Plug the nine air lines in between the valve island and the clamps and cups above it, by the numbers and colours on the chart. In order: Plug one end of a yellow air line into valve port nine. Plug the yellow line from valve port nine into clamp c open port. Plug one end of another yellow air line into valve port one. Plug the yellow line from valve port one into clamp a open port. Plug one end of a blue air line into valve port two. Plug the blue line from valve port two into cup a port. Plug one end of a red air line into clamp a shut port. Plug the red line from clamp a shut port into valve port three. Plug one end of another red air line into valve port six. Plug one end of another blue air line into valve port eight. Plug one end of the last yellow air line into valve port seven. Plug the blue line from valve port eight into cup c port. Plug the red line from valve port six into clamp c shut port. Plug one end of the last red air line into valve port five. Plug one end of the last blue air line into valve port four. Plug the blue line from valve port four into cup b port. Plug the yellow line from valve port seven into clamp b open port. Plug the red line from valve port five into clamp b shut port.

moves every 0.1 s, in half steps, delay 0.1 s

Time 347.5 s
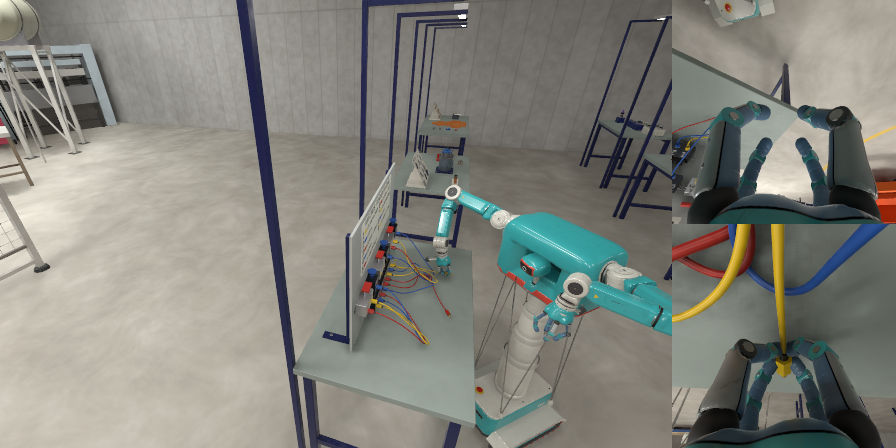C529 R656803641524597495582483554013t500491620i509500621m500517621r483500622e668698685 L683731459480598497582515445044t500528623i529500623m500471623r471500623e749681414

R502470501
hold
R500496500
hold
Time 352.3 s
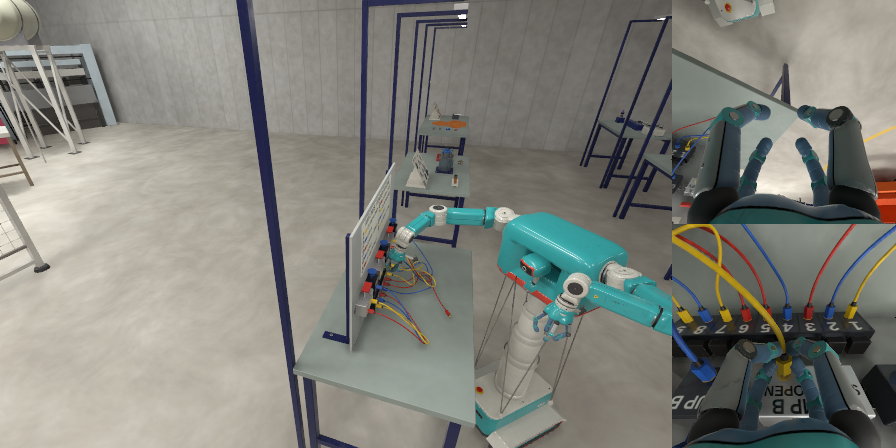C529 R568759593478597509411484457013t500491621i510500621m500517622r483500622e632706639 L683731459480598497582515445044t500528623i529500623m500471623r471500623e749681414

Rt500519487i470500477m500469479r531500478
Rt500521484i468500472m500466474r535500473
R499496502t500525480i464500465m500462468r539500467
R492496503
R484496505
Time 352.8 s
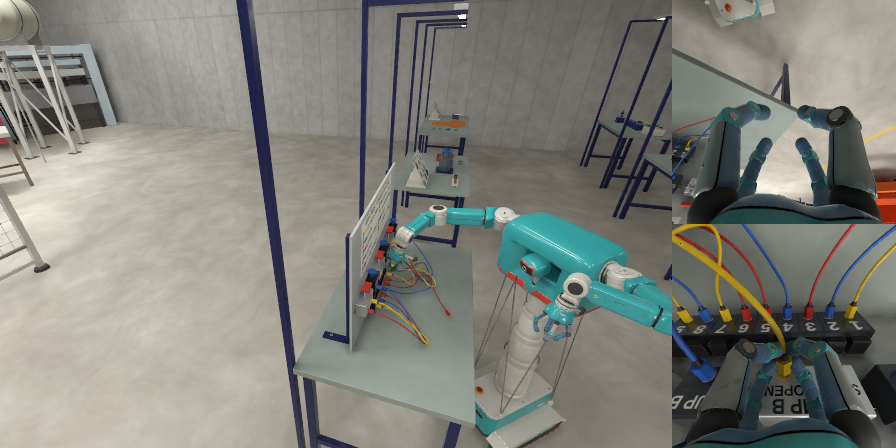C529 R568759593478597509411484457012t500491620i509500621m500517622r483500622e632706639 L683731459480598497582515445044t500528623i529500623m500471623r471500623e749681414

R478494509
R475494510
R478494509
hold
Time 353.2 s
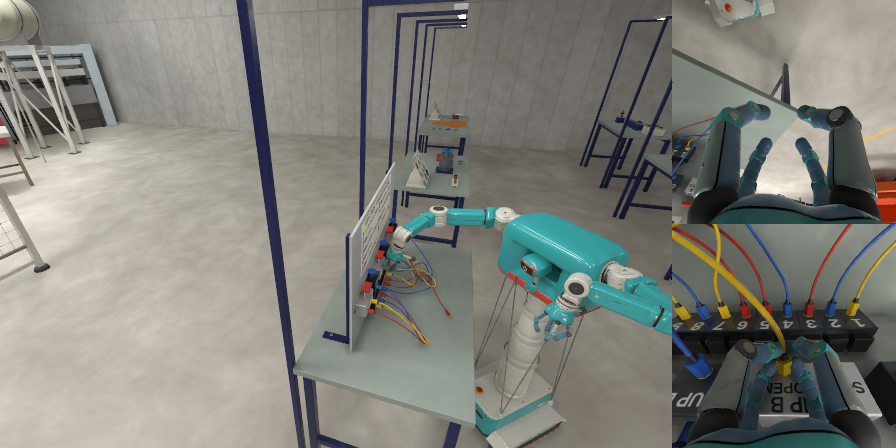C529 R566759594480597509411485457012t500491621i509500621m500516621r484500622e631707637 L684731459480598497582515445044t500528623i529500623m500471623r471500623e749681414

hold
hold
R496494503
R508494497e503490513
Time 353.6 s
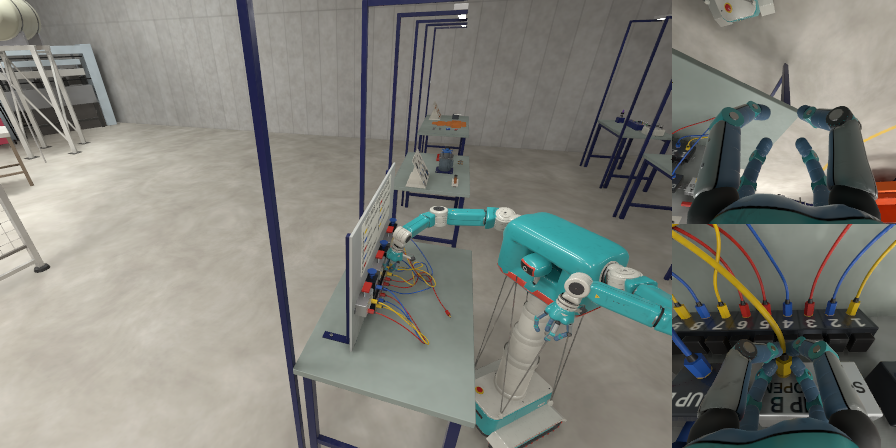C529 R566759594479597509411485457012t500491621i509500621m500516622r483500622e631707637 L684731459480598497582515445044t500528623i529500623m500471623r471500623e750681414

R508494497
R508492497
hold
hold
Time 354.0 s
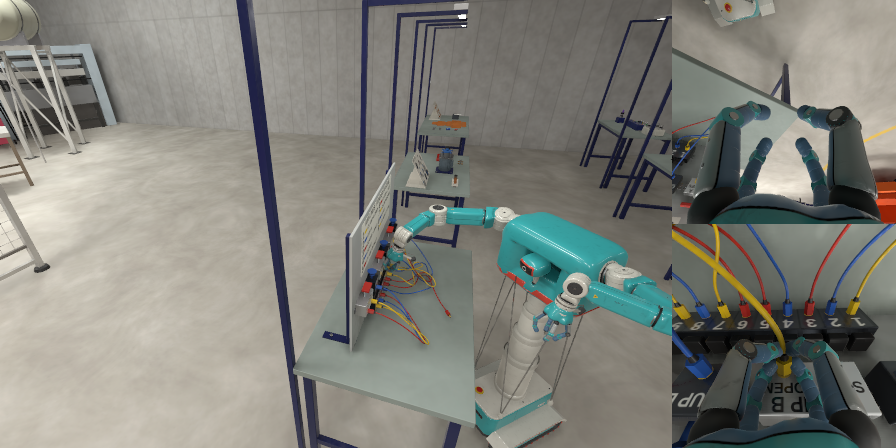C529 R566759594478597509411484457012t500491620i509500621m500517622r483500622e631705638 L683731459480598497582515445044t500528623i529500623m500471623r471500623e749681414

R506494496t500524480i465500466r538500467
Rt500516488i473500478m500470479r530500478
Rt500500498i494500495m500488494r512500494
R505494498t500488503i511500502m500504501r496500501
Rt500486503i514500502m500506501r494500501
Rt500487503i515500502m500506501r494500501
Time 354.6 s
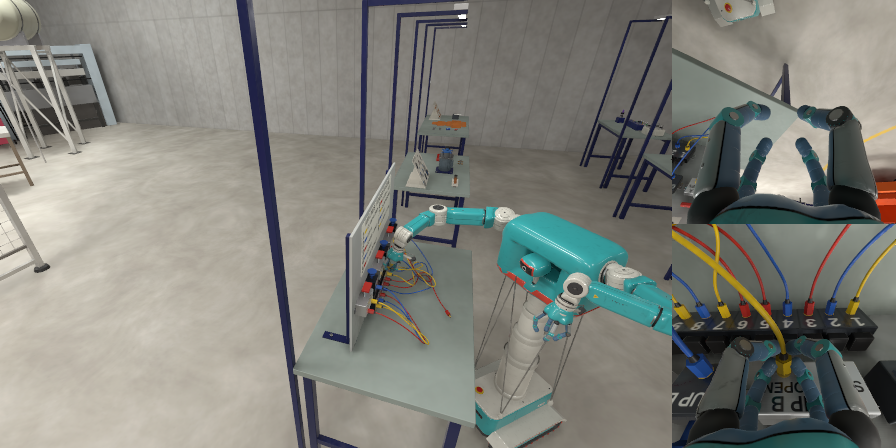C529 R566759594478597509411484457020t500485622i513500621m500519622r480500623e631705638 L683731459480598497582515445044t500528623i529500623m500471623r471500623e749681414

Rt500494501i508500501m500505501
Rt500499500i502500500m500502500
Rt500501500i499500500m500499500r501500500
Rm500499500
R500498500t500501500
hold
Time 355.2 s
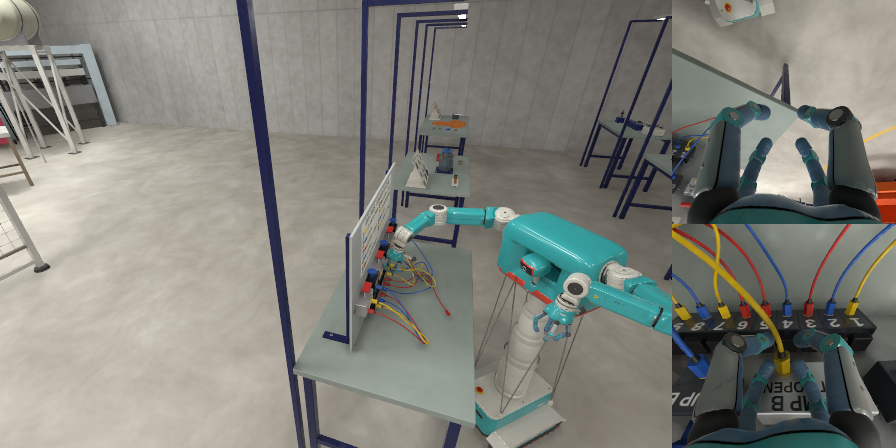C529 R567759594478597509411484458032t500477623i523500623m500523623r476500624e631705638 L683731459480598497582515445044t500528623i529500623m500471623r471500623e749681414

R499496502
hold
R502496501t500505500i496500500m500496500
R505498498m500495500
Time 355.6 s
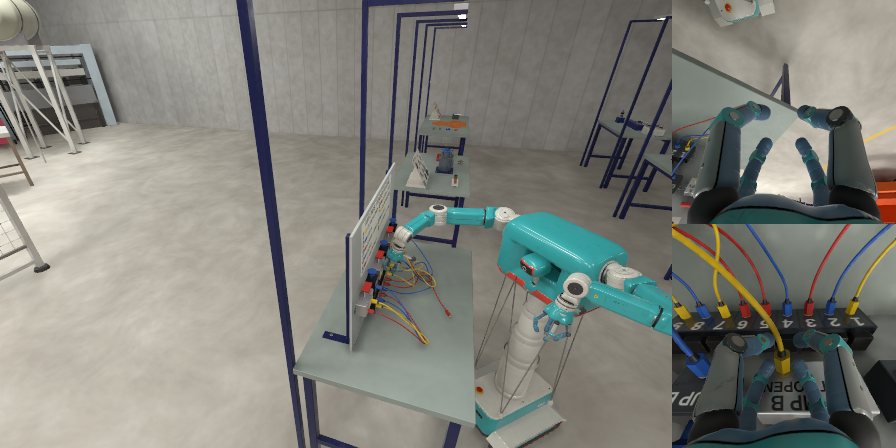C529 R566759594478597509411484458032t500477623i523500623m500523623r477500623e631705638 L683731459480598497582515445044t500528623i529500623m500471623r471500623e749681414

Rt500506500i496500500m500495500
Rt500506500i495500500m500495500
Rt500506500m500495500
Rt500506499i495500500m500494499
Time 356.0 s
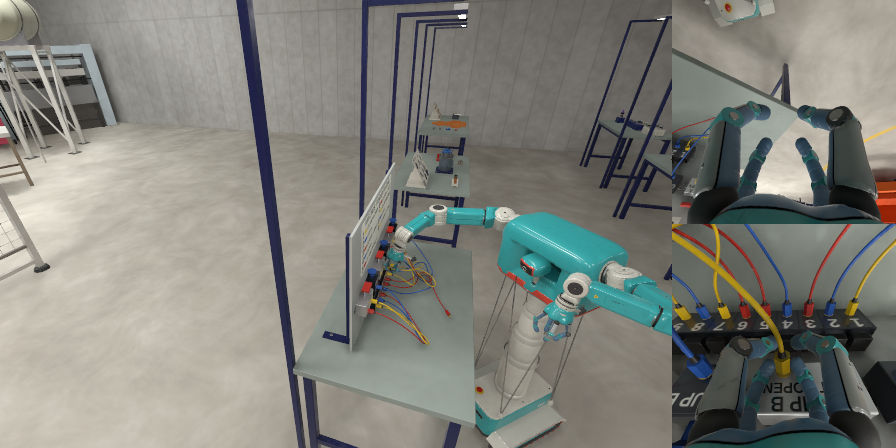C529 R567759594478597509411484458022t500483624i518500623m500518623r477500624e631705638 L683731459480598497582515445044t500528623i529500623m500471623r471500623e749681414

R502496501t500507499i495500500m500500499
Rt500506499i495500500m500500499
Rt500502499i495500500
Ri495500500
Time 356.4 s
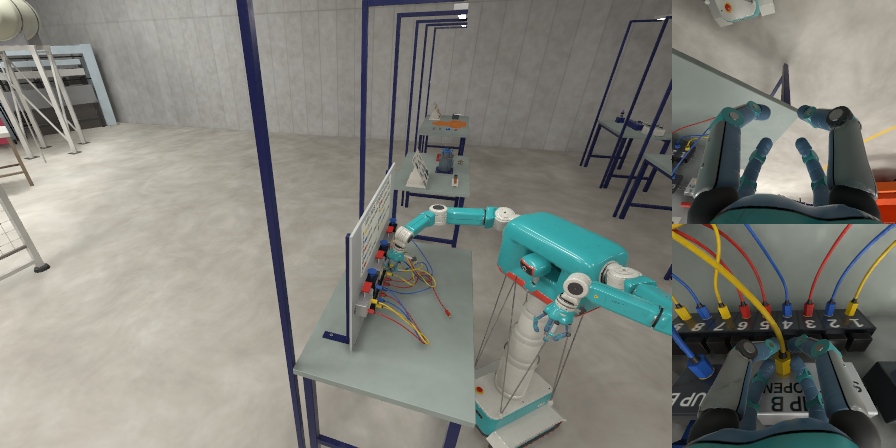C529 R567759594478597509411484457018t500487624i513500623m500518624r477500624e631705638 L683731459480598497582515445044t500528623i529500623m500471623r471500623e749681414

Ri495500500
Ri494500500
Ri495500499
Rt500512494i485500491m500485493r515500494
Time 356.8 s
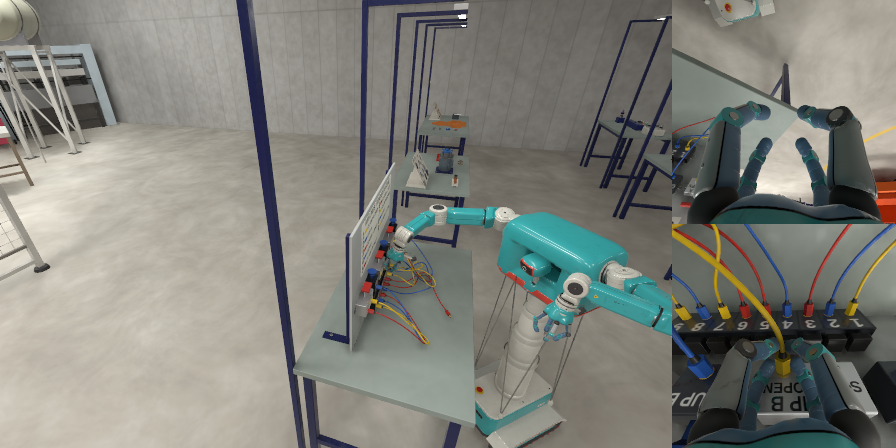C529 R567759594478597509411484457019t500486624i510500625m500518624r477500624e631705638 L683731459480598497582515445044t500528623i529500623m500471623r471500623e749681414

Rt500518490i476500483m500476487r524500488
Rt500519488i475500481m500475485r525500486
Rt500520487i473500478m500473482r528500483
Rt500522485i470500474m500470479r531500480
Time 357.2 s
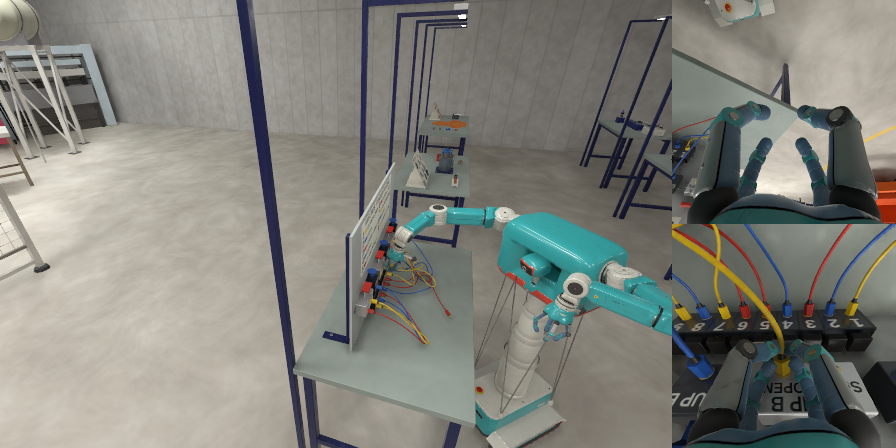C529 R567759594478597509411484458012t500489622i507500623m500515622r480500622e631705638 L683731459480598497582515445044t500528623i529500623m500471623r471500623e749681414

R494498504
R487500507
R479502510t500524482i467500469m500467474r534500476
R474504511t500527480i465500465m500465470r537500472
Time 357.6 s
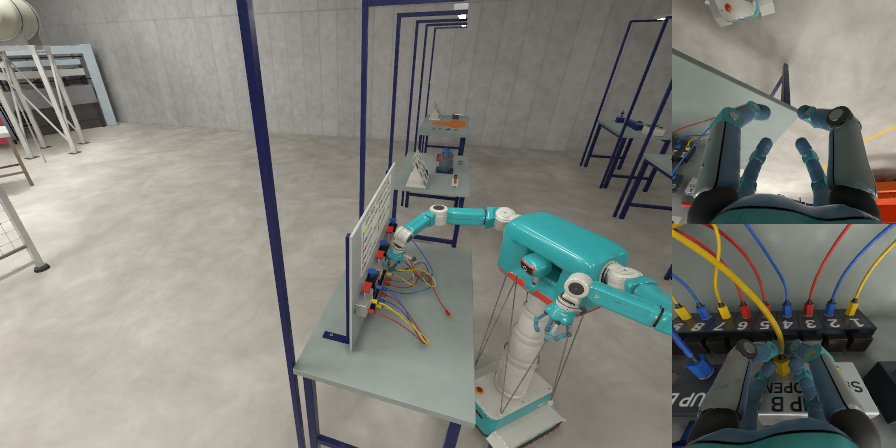C529 R566759594479597509411484457012t500489622i507500623m500515622r480500622e631706638 L684731459480598497582515445044t500528623i529500623m500471623r471500623e749681414

R479502514t500529477i463500460m500462466r540500468
R484500514
R484496514
R484494514
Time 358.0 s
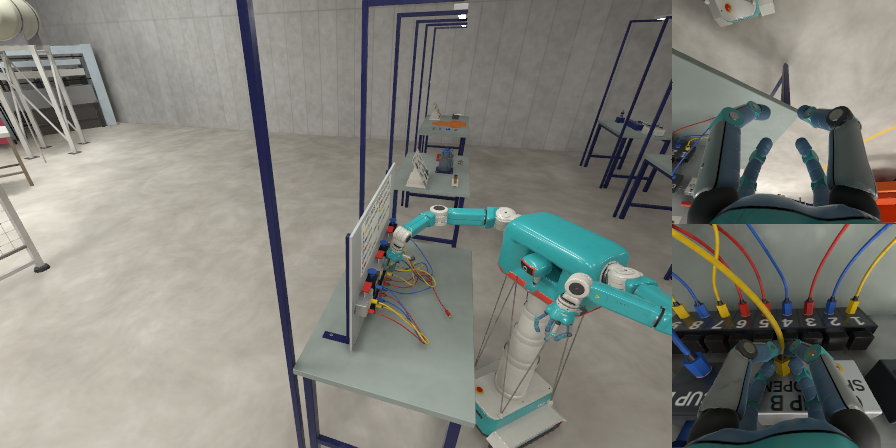C529 R565759594479597508411484457012t500489622i506500623m500515622r480500622e631706637 L684731459480598497582515445044t500528623i529500623m500471623r471500623e750681414

R483492511
R480492508
R481494506
R480498503
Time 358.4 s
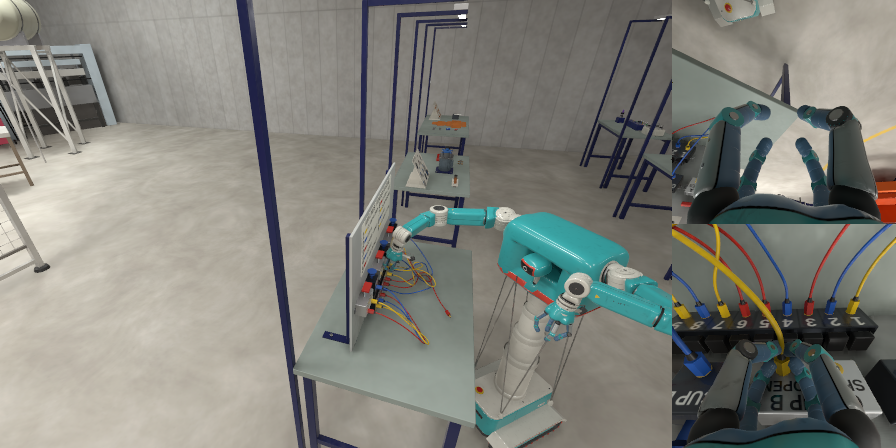C529 R565759594480598509411485458012t500489622i506500623m500515622r480500622e631706636 L684731459480598497582515445044t500528623i529500623m500471623r471500623e749681414

R479502505
R481504506
R482502509
R481498511
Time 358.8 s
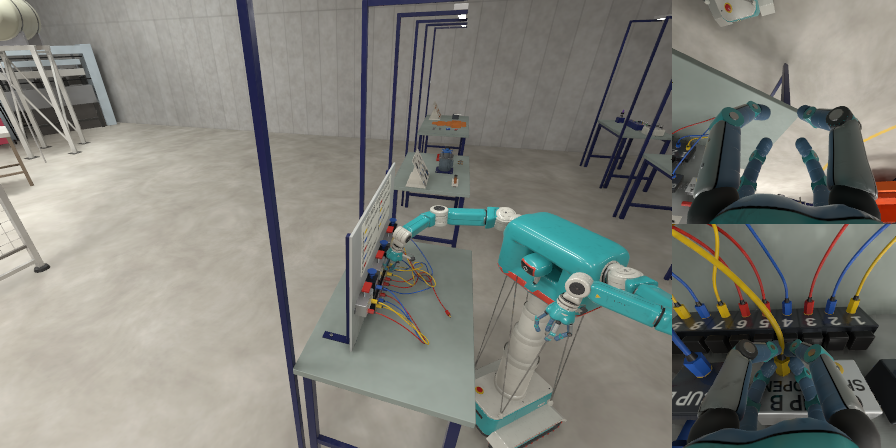C529 R565759594479597509411485458012t500489622i506500623m500515622r480500622e631706636 L684730459480598497582515445044t500528623i529500623m500471623r471500623e749681414

hold
hold
R495498506
R504498502
R505498503
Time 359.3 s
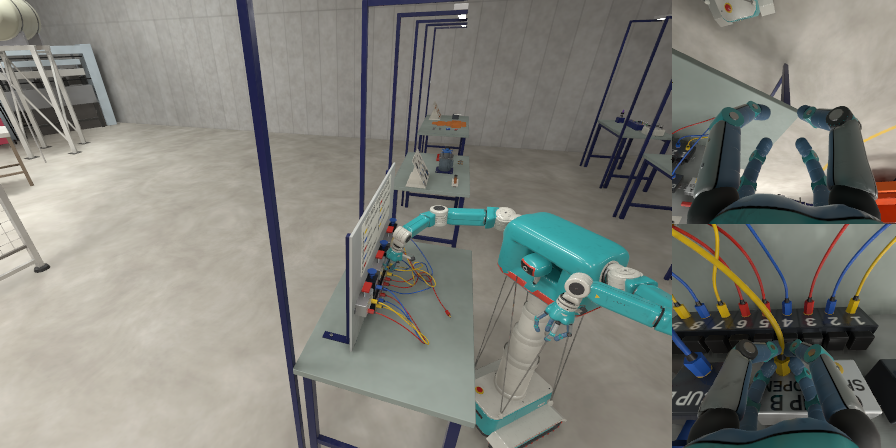C529 R565759594478597509411484458012t500490622i506500623m500515622r480500622e631706637 L684731459480598497582515445044t500528623i529500623m500471623r471500623e749681414

R505498503
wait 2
R502498501t500528478i464500461r539500468
R501498503t500520485i473500474m500470477r532500478
Rt500501497i496500494m500491494r513500494
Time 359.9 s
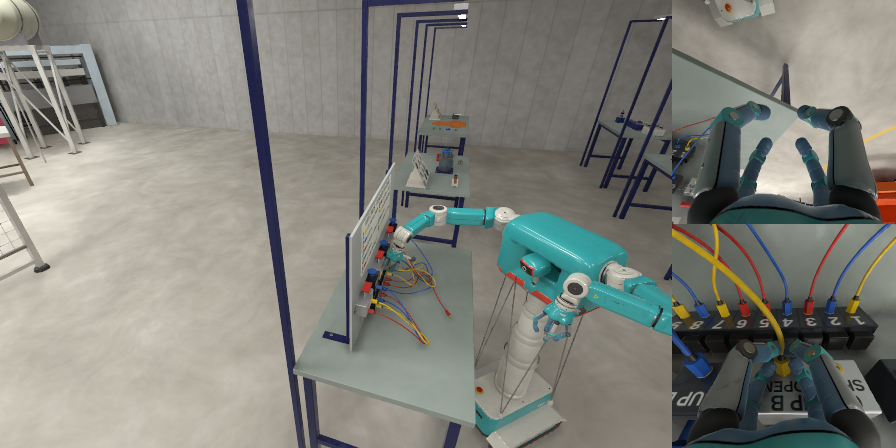C529 R566759594478597509411484458011t500490622i506500622m500515622r480500622e631706638 L683731459480598497582515445044t500528623i529500623m500471623r471500623e749681414

Rt500488501i516500500m500508500r497500500
Rt500485502i519500501m500511501r495500501
Rt500486502i520500502m500511502r494500502
Rt500493501i510500502m500510502
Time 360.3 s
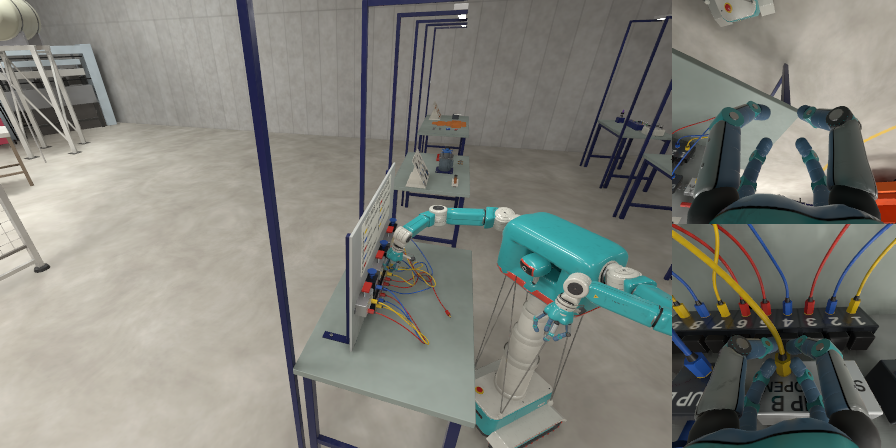C529 R566759594478597509411484457029t500478623i519500622m500520622r477500623e631706638 L683731459480598497582515445044t500528623i529500623m500471623r471500623e749681414

Rt500497500i505500500m500510501r497500500
R501490498t500498500i503500500m500512501r496500500
R506482496m500511500
R513472496m500509500r498500500
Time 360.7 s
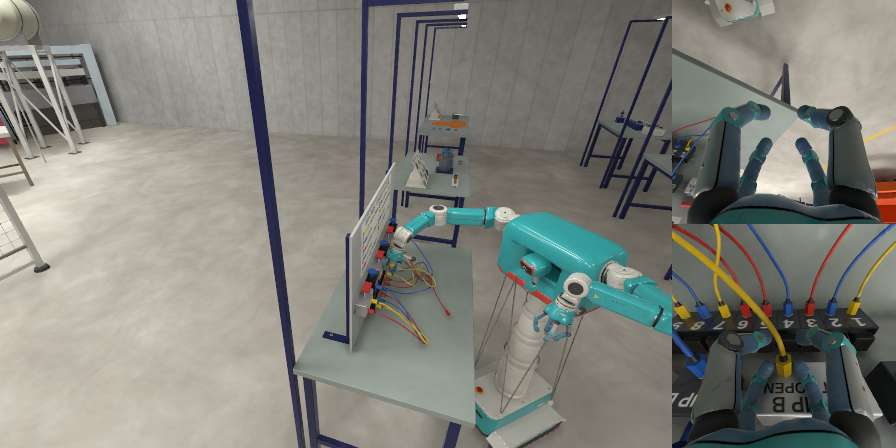C529 R566759594478597509411484457040t500473623i527500623m500527623r474500623e631706638 L683731459480598497582515445044t500528623i529500623m500471623r471500623e749681414

R523460494498500499500
R534446491498496499500m500498500
R542438488500490500500m500495500
R554454483500474500500m500494500
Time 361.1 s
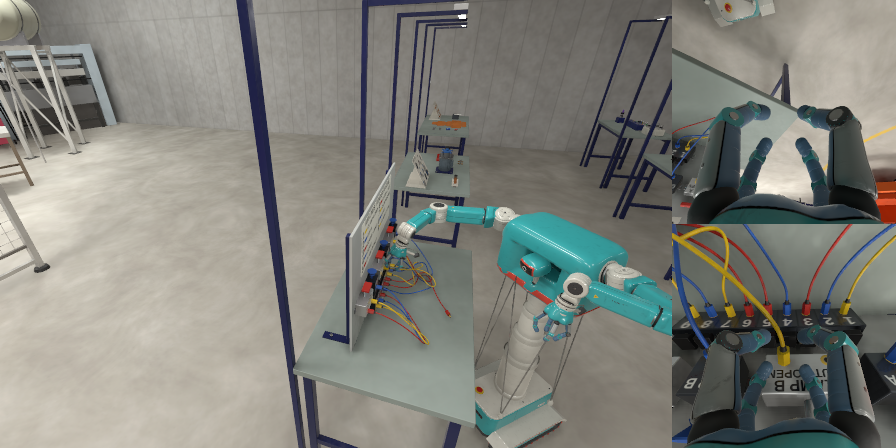C529 R572750592478597508412483455049t500472623i529500623m500534623r472500623e632701642 L683731459480598497582515445044t500528623i529500623m500471623r471500623e749681414

R566482476500456500500
R574522470500438500500e516504540
R576554465500426500500e513516531
R580570462501422498500
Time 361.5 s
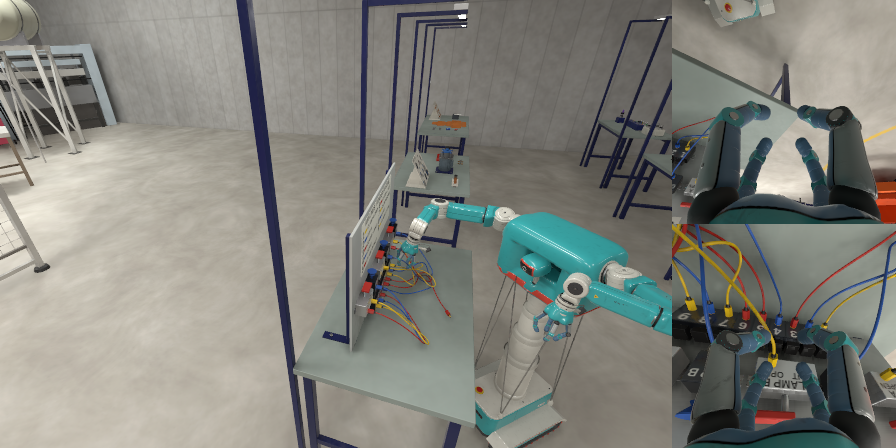C529 R583748587476597501429483432044t500472623i529500623m500529623r472500623e635700648 L683731459480598497582515445044t500528623i529500623m500471623r471500623e749681414

R581572461500420500500
R581572461500420500500
R580572462500420500500
R583576466500420500500
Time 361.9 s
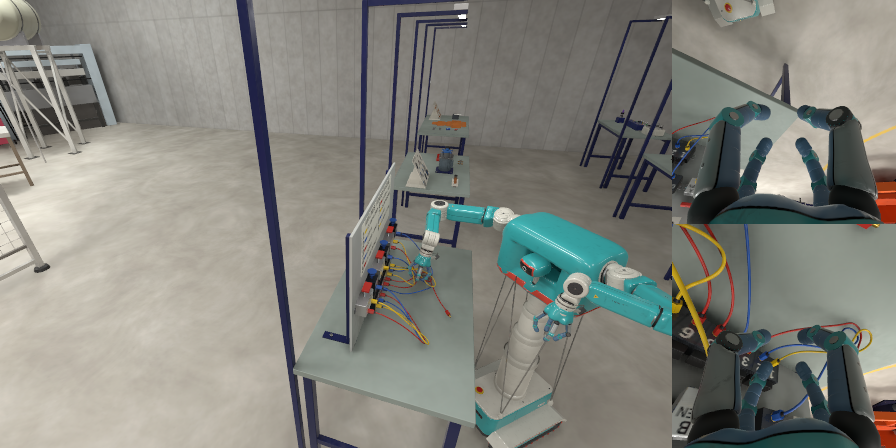C529 R601764579480597488479484404044t500472623i529500623m500529623r472500623e637707653 L683731459480598497582515445044t500528623i529500623m500471623r471500623e749681414

R583578471500420500500
R586580477500420500500
R586580481500422500500
R585578483500424500500e502536488
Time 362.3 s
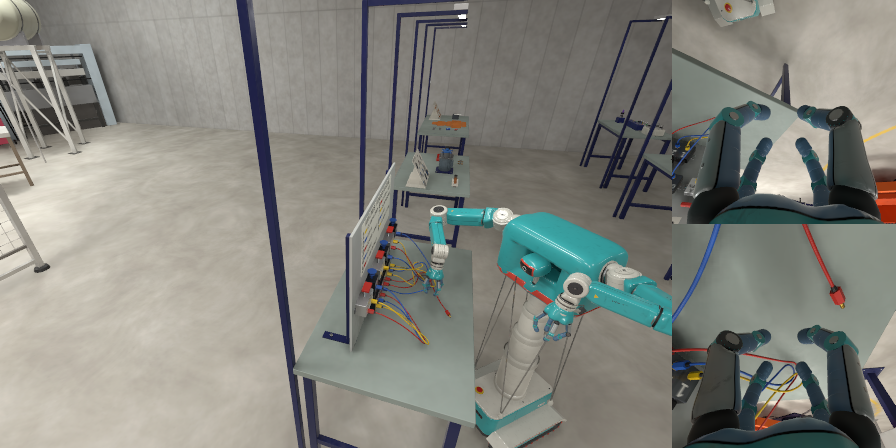C529 R619781572490597478537483409044t500472623i529500623m500529623r472500623e638716653 L683731459480598497582515445044t500528623i529500623m500471623r471500623e749681414

R580574485500428500500
R562558489500446500500
R542538492500464500500
R521516495500482500500
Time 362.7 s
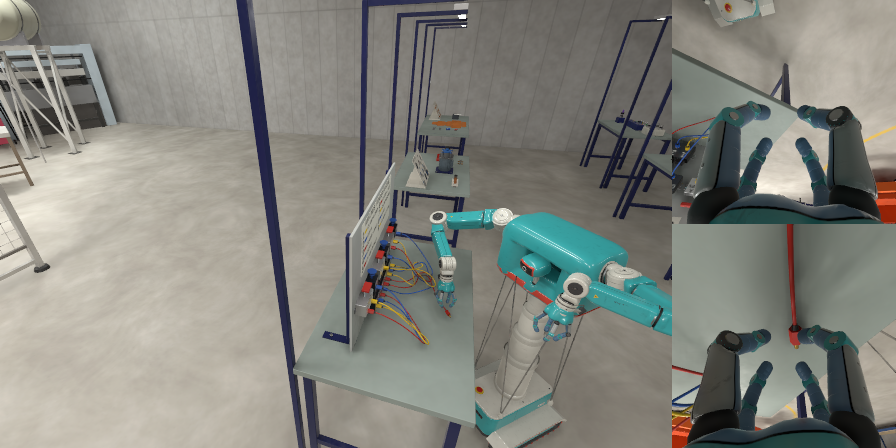C529 R635797569502597476576483438044t500472623i529500623m500529623r472500623e639723650 L683731459480598497582515445044t500528623i529500623m500471623r471500623e749681414

R507502499500494500500
hold
hold
R500510504500500500500t500502500i497500500m500497500r502500500
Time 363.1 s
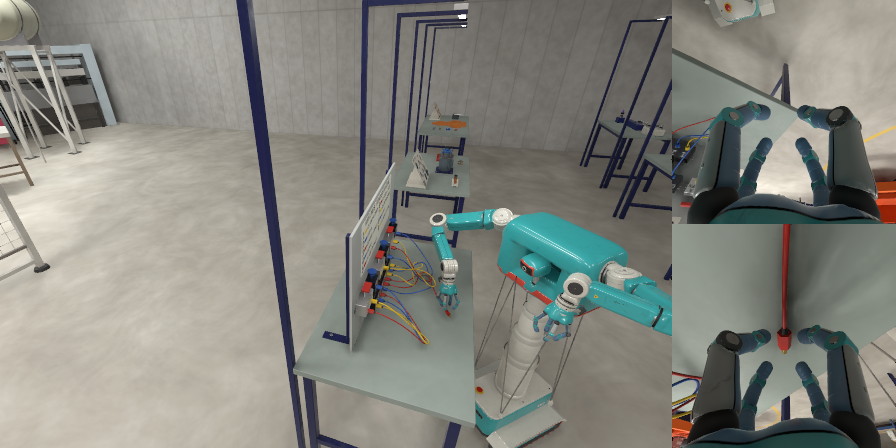C529 R638799568504597476582483445044t500472623i529500623m500529623r472500623e639725649 L683731459480598497582515445044t500528623i529500623m500471623r471500623e749681414

R501522507500498500500t500505498i493500498m500492498r508500498
R502530505t500502500i498500500m500497500r502500500
R501530503t500506498i491500497m500491497r509500497
R501526503t500499501i501500501m500502501r498500501
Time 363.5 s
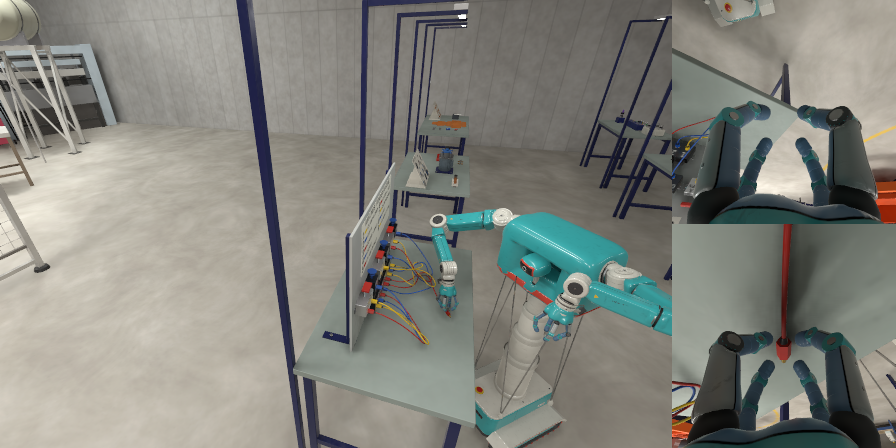C529 R638803569505597476582482446035t500475622i525500622m500524622r476500622e640727649 L683731459480598497582515445044t500528623i529500623m500471623r471500623e750681414

R502518501
R502508501
Ri504500501
Rt500496502m500501500r499500500
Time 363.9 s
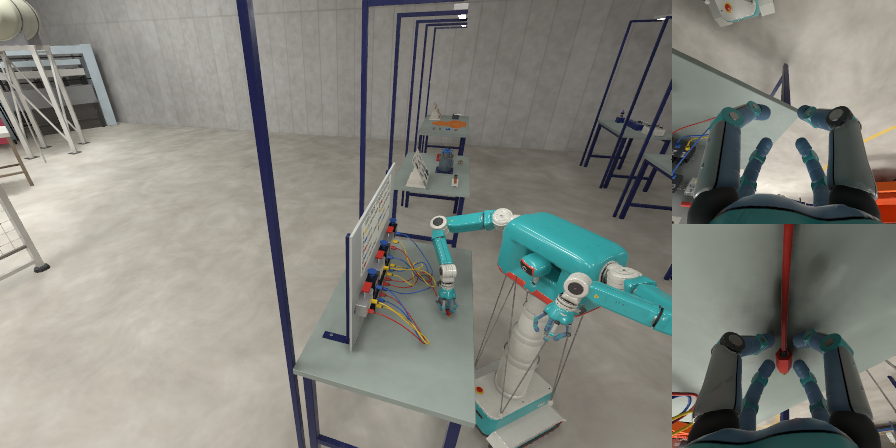C529 R638807569504597476582483445035t500477622i522500622m500525623r475500623e640729649 L683731459480598497582515445044t500528623i529500623m500471623r471500623e749681414

Rt500495502i505500502
Rt500500502i500500502m500495500r505500500
R503502499t500502501i498500501
R501498498t500503501i497500501m500495500r505500500
R501504498t500504501i496500501m500494500r506500500
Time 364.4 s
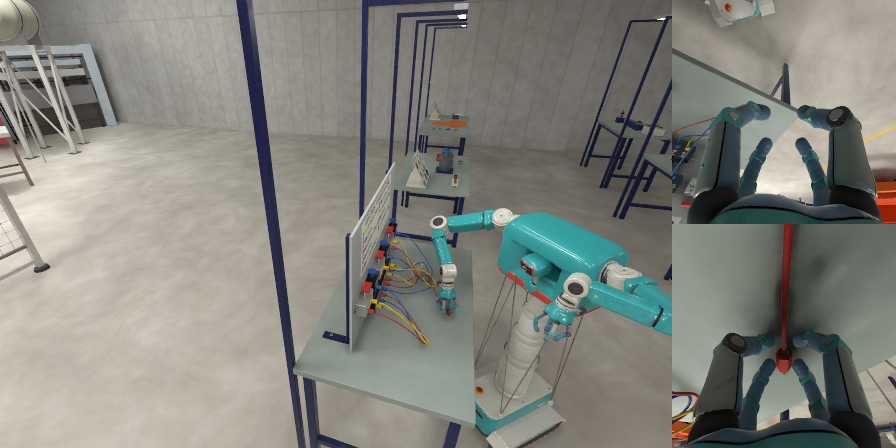C529 R638807569504597477582483445030t500479623i522500623m500522623r478500623e640729649 L683731459480598497582515445044t500528623i529500623m500471623r471500623e749681414

R500508500t500504501i496500501m500494500r506500500
Rt500504501i496500501m500494500r506500500
Rt500504500i496500500m500499499r501500499
Rt500505500i495500500m500500499
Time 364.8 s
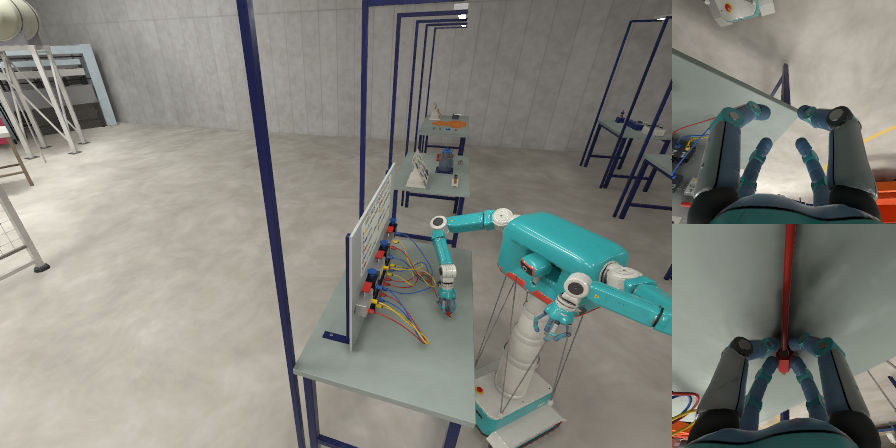C529 R638807569504597476582483445020t500486623i515500623m500519624r482500624e640729649 L683731459480598497582515445044t500528623i529500623m500471623r471500623e749681414

Rt500504500i495500500r500500499
R504506500t500504501
R504506500t500499501i496500501
Rt500501499i498500499m500497499r502500499
Rt500513492i481500489m500480490r520500490
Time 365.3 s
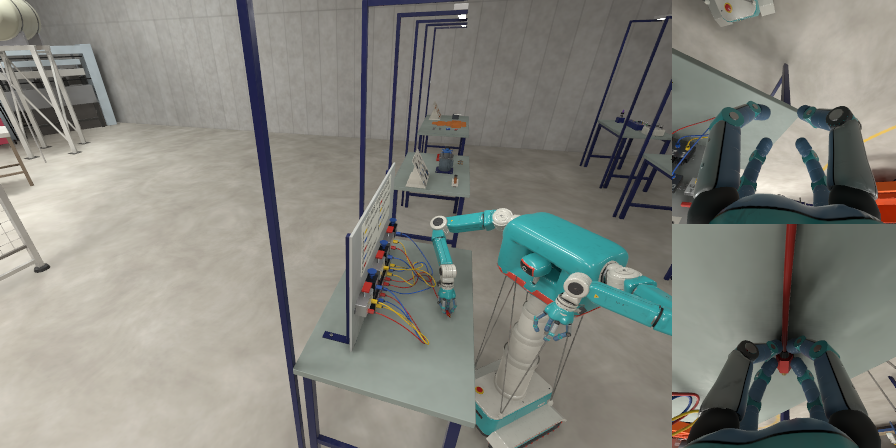C529 R638807569504597476582483445018t500489623i512500623m500520624r481500623e640729649 L683731459480598497582515445044t500528623i529500623m500471623r471500623e749681414

Rt500524483i468500474m500465476r534500476
Rt500529476i461500462m500459465r541500465
R504500500
R504496500
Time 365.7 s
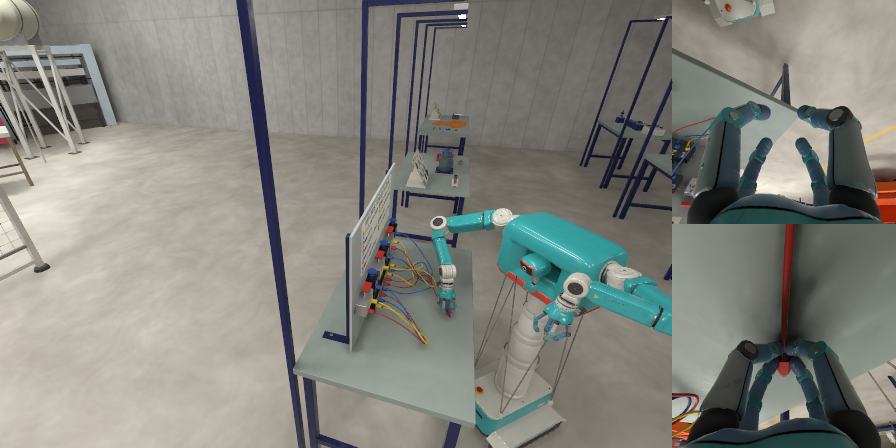C529 R638807569504597476582483445013t500491622i510500622m500517622r483500622e640729649 L683731459480598497582515445044t500528623i529500623m500471623r471500623e749681414

R502484501i463500464
R500468500t500523483i468500473m500465474r535500474
R500456500t500520486i471500478m500469479r531500479
R502454501
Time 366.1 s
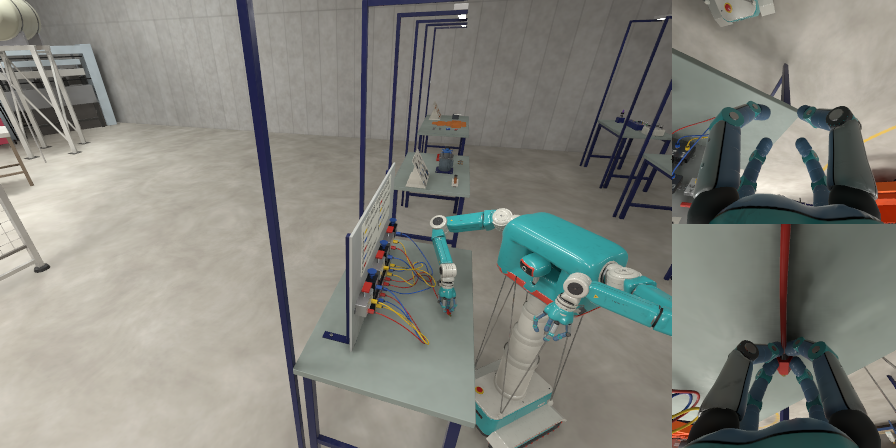C529 R638803569505597476582483445013t500491622i510500622m500517622r484500623e640726650 L683731459480598497582515445044t500528623i529500623m500471623r471500623e749681414

R502470501
hold
R500496500r531500478
hold
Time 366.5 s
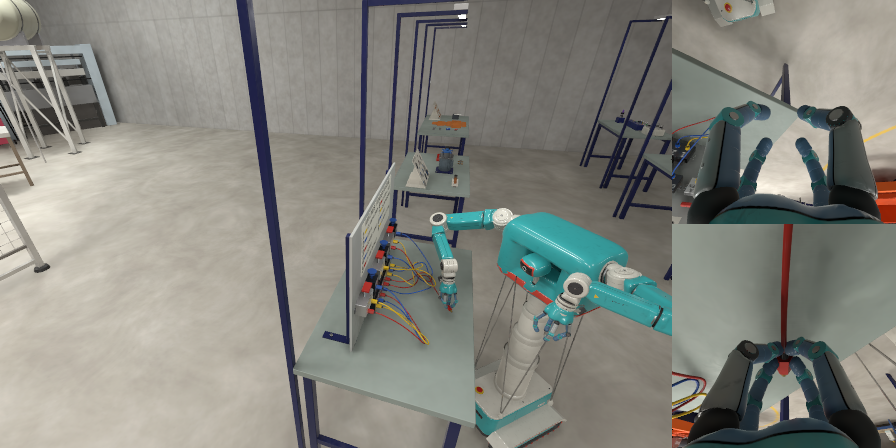C529 R638799569505597476582483445013t500491622i510500622m500517622r484500623e639724650 L683731459480598497582515445044t500528623i529500623m500471623r471500623e749681414

R500496500
R494488504500512500500
R482476504500526500500
R469458509500548500500
R457444509499566502500
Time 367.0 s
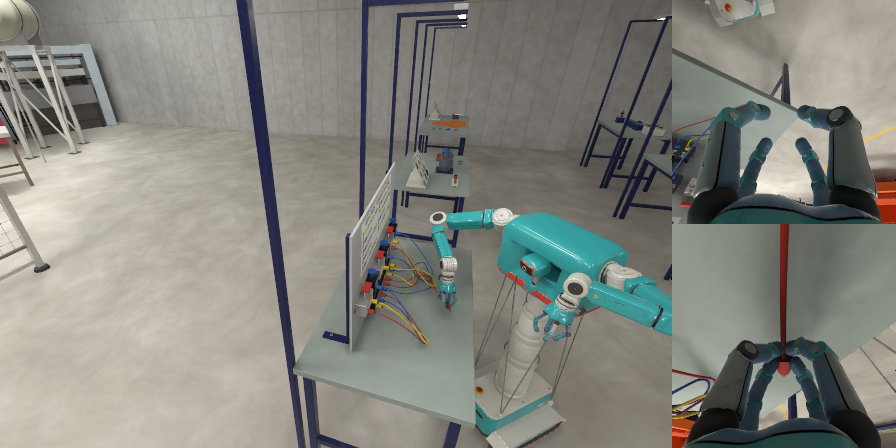C529 R636796569503597476577483438013t500491622i510500622m500517622r484500623e639723651 L683731459480598497582515445044t500528623i529500623m500471623r471500623e749681414

R449436512499576502500
R445434510498580499500t500522484i469500475m500467476r532500476
R441436506498582499500t500520486i471500477m500469479r531500478
R439440500497582501500
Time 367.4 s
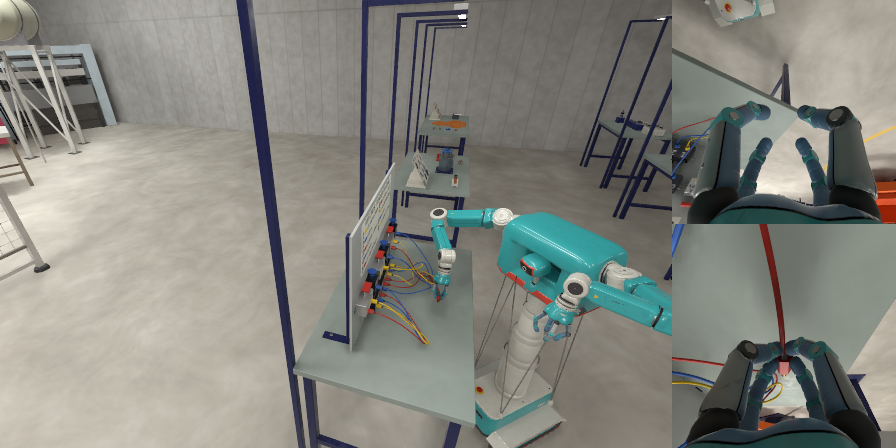C529 R625784571489597478534483408013t500491622i510500622m500517622r484500623e639718654 L683731459480598497582515445044t500528623i529500623m500471623r471500623e749681414

R436444494499584502500e482480470
R434446493500582500500
R434448493498582499500
R434448493497582501500
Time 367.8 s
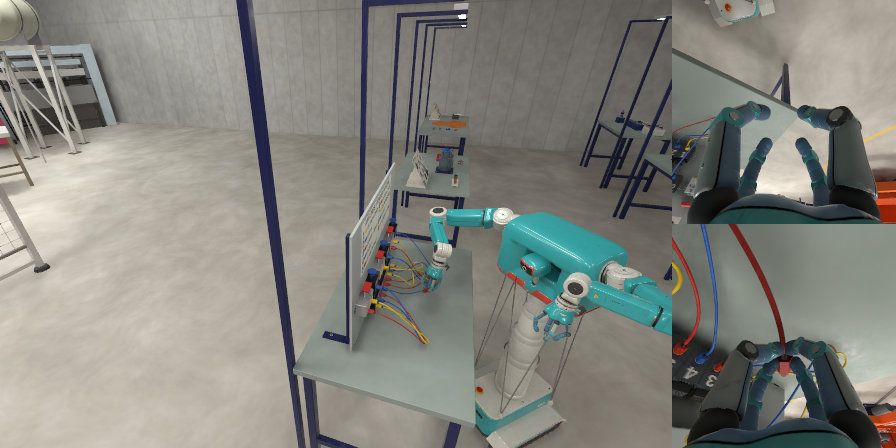C529 R611772571478597488475483405013t500491622i510500622m500517622r484500623e636714648 L683731459480598497582515445044t500528623i529500623m500471623r471500623e749681414

R429448495499578502500
R422452498500572500500
R409462507500556500500
R397470517499540502500
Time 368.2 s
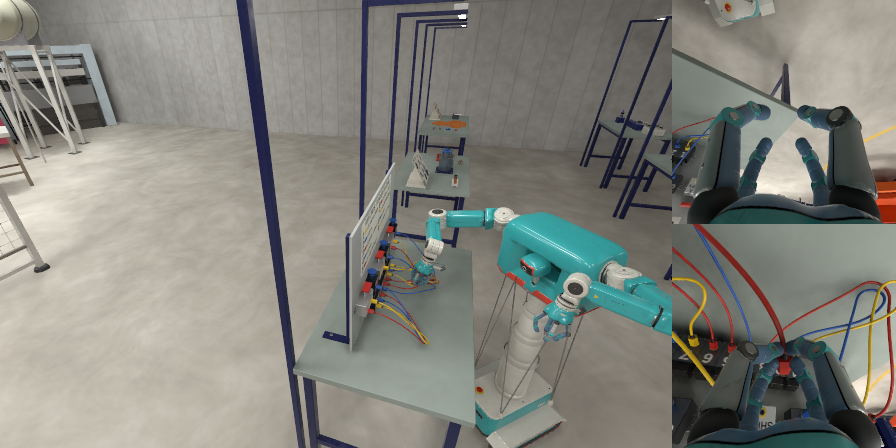C529 R595762570475597502427482434013t500491622i510500622m500517622r484500623e632712638 L683731459480598497582515445044t500528623i529500623m500471623r471500623e750681414

R399480522499528502500
R412490522501518503500t500523483i468500472m500465474r534500474
R440498516501508503500t500525481i465500468m500463470r537500470
R468502510t500527477i463500463m500460465r539500465
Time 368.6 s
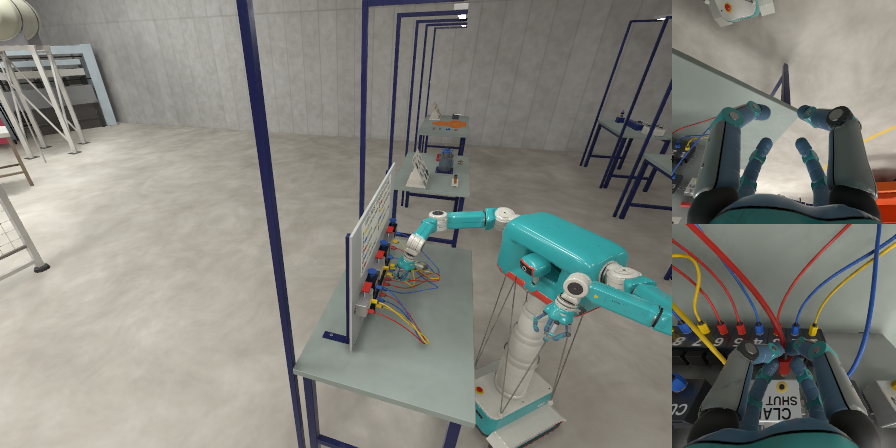C529 R572758575476597508413482453012t500491622i510500622m500517622r484500623e629709627 L683731459480598497582515445044t500528623i529500623m500471623r471500623e750681414

R487500507t500525480i465500467m500462469r537500469
Rt500520486i470500477m500468478r531500478
R500498500i471500477
hold
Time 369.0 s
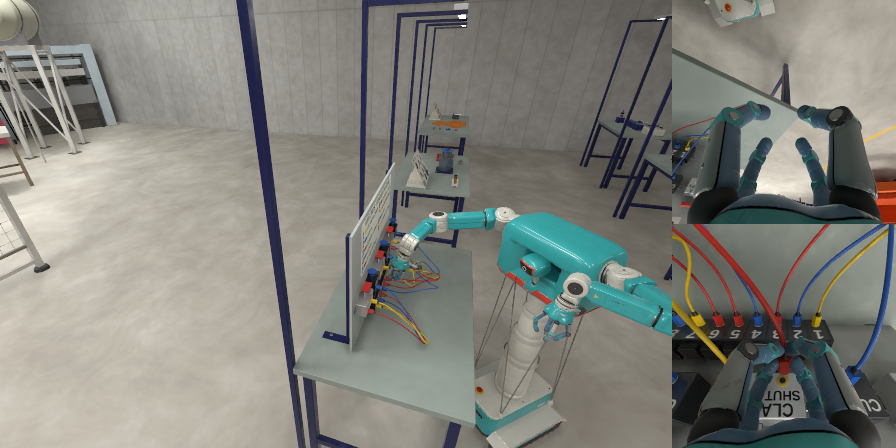C529 R569759576475596508413482453012t500492621i510500622m500517623r484500623e629709627 L683731459480598497582515445044t500528623i529500623m500471623r471500623e750681414

hold
R498498504
R493498505498502499500
R485498508499502497500
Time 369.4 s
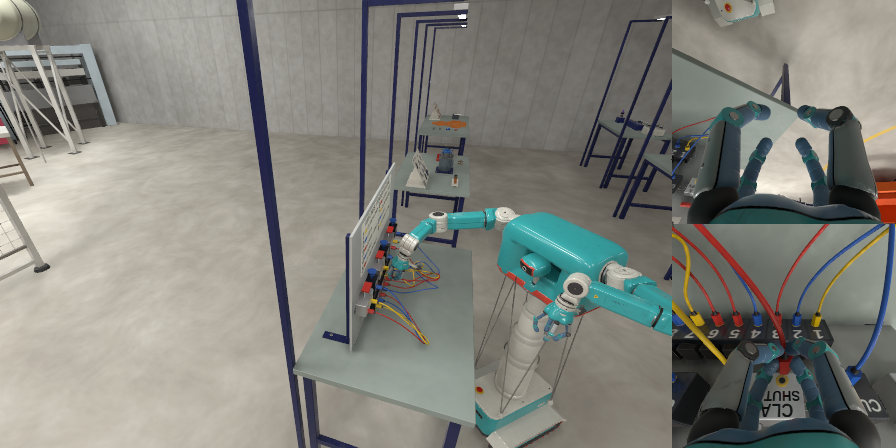C529 R568759576475596508414481453012t500491622i510500622m500517623r484500623e629709626 L683731459480598497582515445044t500528623i529500623m500471623r471500623e749681414

R480498508
R479498510
R482498509
R486496506
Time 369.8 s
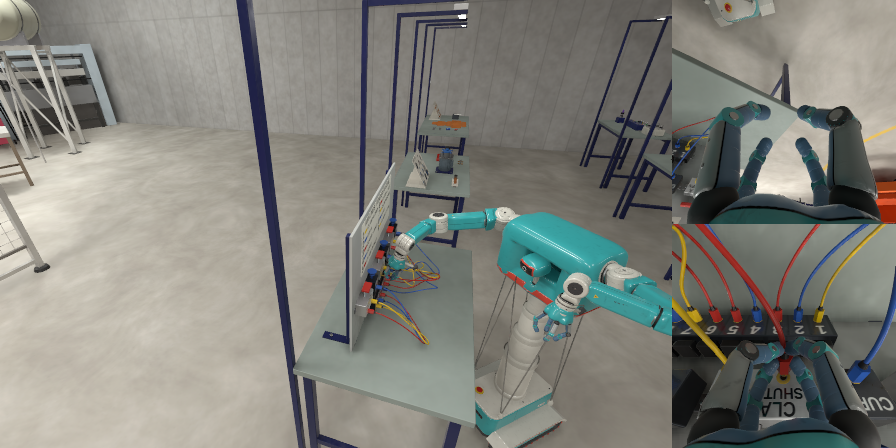C529 R564760578476597508413482454012t500491622i510500622m500517623r484500623e629709624 L683731459480598497582515445044t500528623i529500623m500471623r471500623e749681414

R488498505t500523483i467500472m500465474r534500474
Rt500525481i465500468m500463470r537500470
R494498504t500527477i462500463m500460465r539500465
hold
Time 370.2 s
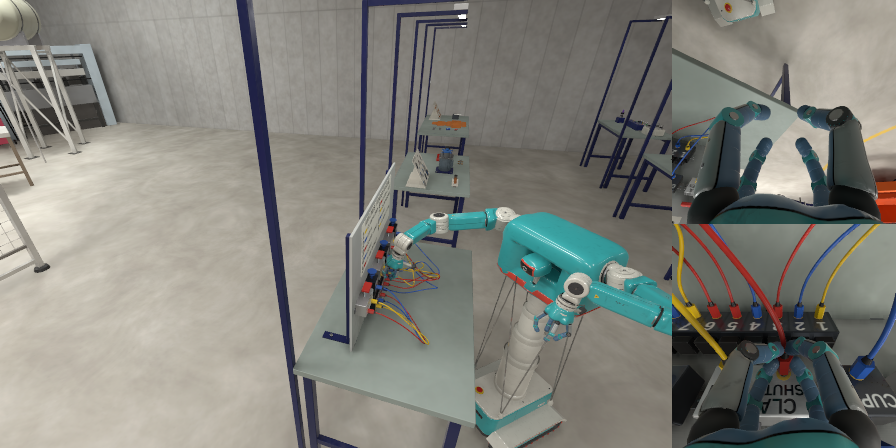C529 R563759578476597508413482454012t500492622i510500622m500517622r484500622e629709623 L684731459480598497582515445044t500528623i529500623m500471623r471500623e749681414

hold
R491498504
R482498509
R475498510
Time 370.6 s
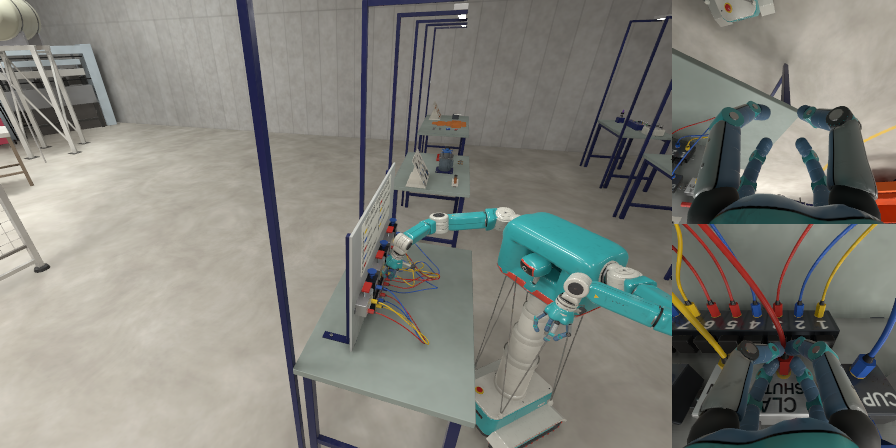C529 R562759578477597508413483454012t500492621i510500622m500517622r484500622e629709621 L684731459480598497582515445044t500528623i529500623m500471623r471500623e749681414

R471498512
R473498513
R479500510
hold
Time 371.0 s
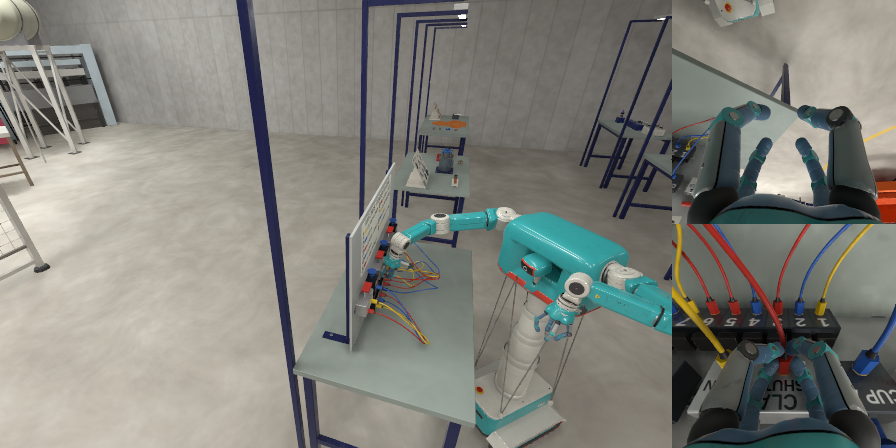C529 R560759579478597508413483454012t500492621i510500622m500517622r484500622e629708619 L684730459480598497582515445044t500528623i529500623m500471623r471500623e750681414

hold
R494500504
R507500499
R510500498
